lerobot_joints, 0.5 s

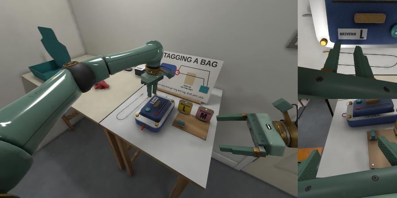R joints 85 57 -76 108 -61 57 -80, 499 -100 133, -3 91 -42, 100 4 0, 110. L joints 104 26 -83 64 126 -118 -34, 649 206 96, 0 2 -100, -94 35 1, 26. Torso joints 205. Base. Head 23 39. Camera 206 34 448, 71 31 -63, 40 -92 0
{"right_j1.pos": 84.8, "right_j2.pos": 56.9, "right_j3.pos": -75.8, "right_j4.pos": 107.5, "right_j5.pos": -61.0, "right_j6.pos": 57.0, "right_j7.pos": -80.0, "right_grip.pos": 100, "left_j1.pos": 103.7, "left_j2.pos": 26.3, "left_j3.pos": -83.3, "left_j4.pos": 63.8, "left_j5.pos": 125.5, "left_j6.pos": -118.0, "left_j7.pos": -33.6, "left_grip.pos": 24, "t1.pos": 204.7, "forward.pos": 0.0, "left.pos": 0.0, "turn_left.pos": 0.0, "pan.pos": 23.3, "tilt.pos": 39.4}

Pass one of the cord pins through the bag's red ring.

{"right_j1.pos": 84.9, "right_j2.pos": 57.0, "right_j3.pos": -75.7, "right_j4.pos": 107.6, "right_j5.pos": -61.0, "right_j6.pos": 57.0, "right_j7.pos": -80.0, "right_grip.pos": 100, "left_j1.pos": 107.0, "left_j2.pos": 24.3, "left_j3.pos": -91.3, "left_j4.pos": 52.8, "left_j5.pos": 127.2, "left_j6.pos": -111.4, "left_j7.pos": 2.3, "left_grip.pos": 21, "t1.pos": 204.3, "forward.pos": 0.0, "left.pos": 0.0, "turn_left.pos": 0.0, "pan.pos": 23.2, "tilt.pos": 39.4}
